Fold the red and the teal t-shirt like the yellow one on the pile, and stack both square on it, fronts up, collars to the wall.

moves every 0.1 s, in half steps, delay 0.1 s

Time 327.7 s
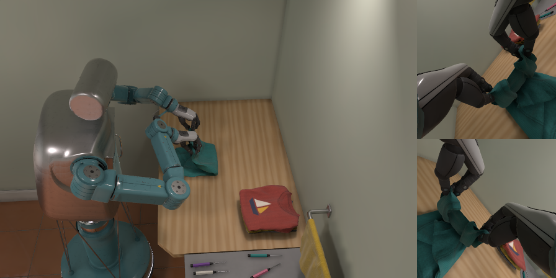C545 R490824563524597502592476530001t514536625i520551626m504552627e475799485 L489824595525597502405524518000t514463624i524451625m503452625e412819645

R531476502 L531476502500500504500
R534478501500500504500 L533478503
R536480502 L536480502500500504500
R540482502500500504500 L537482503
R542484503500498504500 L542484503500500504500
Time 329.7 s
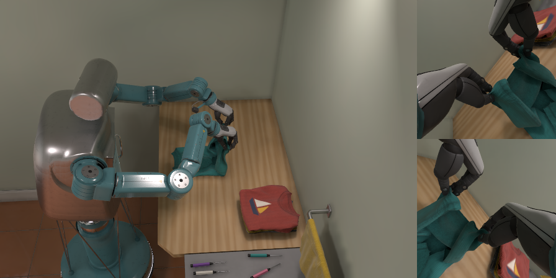C545 R525821565510600501595491531001t514536625i520551626m504552627e478790488 L523821597510599501402510518000t514463624i524451625m503452625e439810632

hold
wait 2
R502500501 L502500501
R511502501501500498500 L511500501
R521502500499500497500 L521502503499500497500
R530504501500500496500 L529504503500500496500
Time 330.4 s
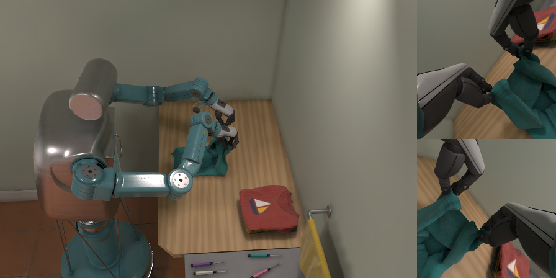C545 R528821565511599501595489531001t514536625i520551626m504552627e478790488 L526821597511599501402511518000t514463624i524451625m503452625e440810632

R533504503500500496500 L531506502500500496500
R533508503501500494500 L534508501500500496500
R536510502501500494500 L536510502500500493500
R536514502501500494500 L536512505500500493500
R536514502500500493500 L536514505500500493500
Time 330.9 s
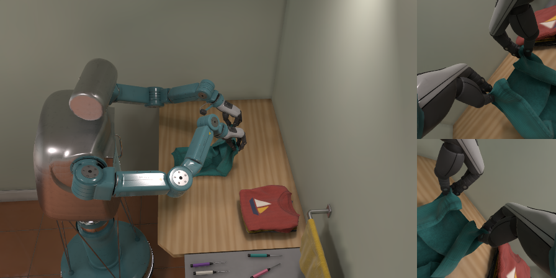C545 R537823566516599501594485531001t514536625i520551626m504552627e477790491 L535823598516599500403515518000t514463624i524451625m503452625e443809628

R536516502500500493500e499492511 L536514502501500494500
R536518502501500494500e500486512 L536516502501498494500
R534518501501500494500e501484510 L534518501501500494500
R533522503501500494500e499486513 L533524503501500494500
R533526503501500494500e499488518 L532526504500500493500
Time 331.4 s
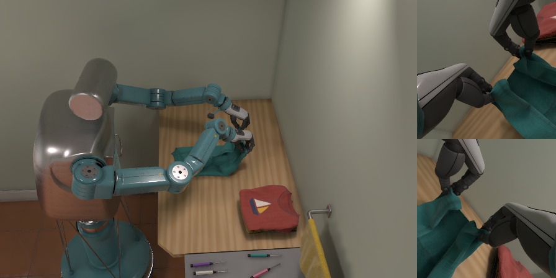C545 R546828566521598501593480531001t514536625i520551626m504552627e477787494 L544828599521598501404520518000t514463624i524451625m503452625e446808624

R531528502501500494500e496494519 L531528502500500493500
R529530503500500496500e493496524 L529532503501500494500
R527532502499500495500e490502526 L527532502501500494500
R525532501500500493500e486508529 L524534502
R522534501e480512530 L522534501500500496500
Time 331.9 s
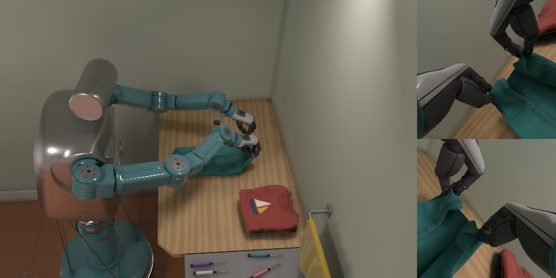C545 R554836567526597501592475530001t514536625i520551626m504552627e475787501 L552836599525597501405525518000t514463624i524451625m503452625e448809620

R520534502500500496500 L519532499500500496500
R517534503 L515532502500500496500
R515532502 L515528502500500496500
R510526499502500497500e461500563 L512526500
R505514499500500496500e474500538 L506516501501500498500
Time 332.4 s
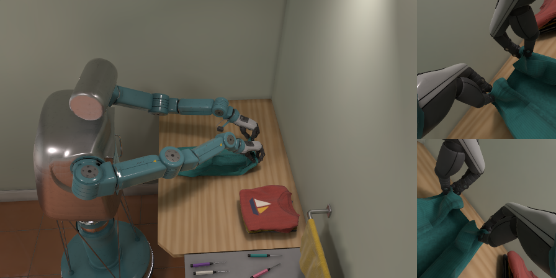C545 R558844567528596502591473531001t514536625i520552626m504552627e467788514 L556844599529596501406528518000t514463624i524451625m503452625e449809616

hold
hold
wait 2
L500500500
hold
hold
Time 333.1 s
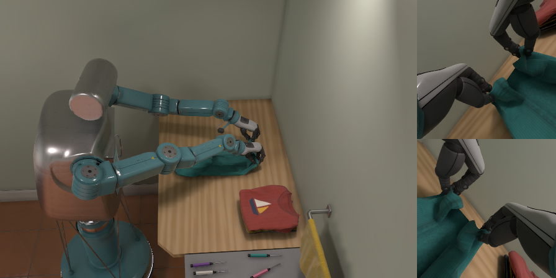C545 R558845567529596502591472531001t514536625i520552626m504552627e466788516 L556845599529596502406528518000t514463624i524451625m503452625e449810616

R496492502502500501500e523500465 L494494499
R488486500501500503500e541500432 L487486499499500502500
R480488495e541500429 L480482498
R477484496500500504500e528500447 L478482499500500504500
R478480499 L478482499
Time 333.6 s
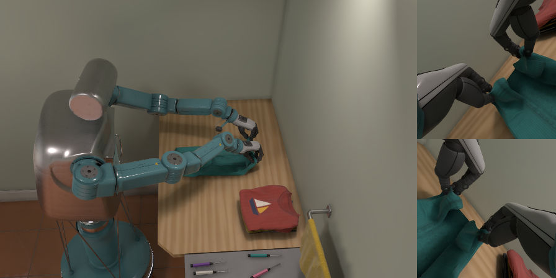C545 R555842567528596502591473530001t514536625i520552626m504552627e473788503 L553842599528596502405527518000t514463624i524451625m503452625e447811619

R478478499501500503500 L478480499500500504500
R476478498500500504500 L476480498
R476478498500500504500 L475478499500500504500
R473478498500500504500 L475478499500500504500
R473476498500500504500 L473476498500500504500
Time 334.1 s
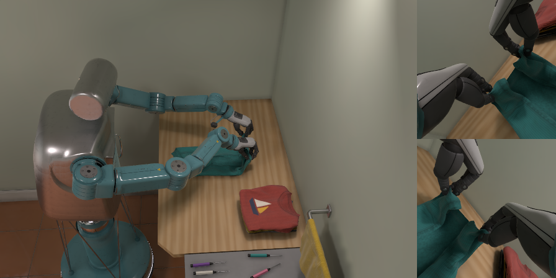C545 R548836567525597502592476530001t514536625i520551626m504552627e477786495 L546836599524597502404524517000t514463624i524451625m503452625e444812623

R471474497500500504500 L471476497500500504500
R470474499500500504500 L469476498500500504500
R469474498500500504500 L470474497500500504500
R470474497500500504500 L469472498500500504500
R470472497500500504500 L469470498500500504500
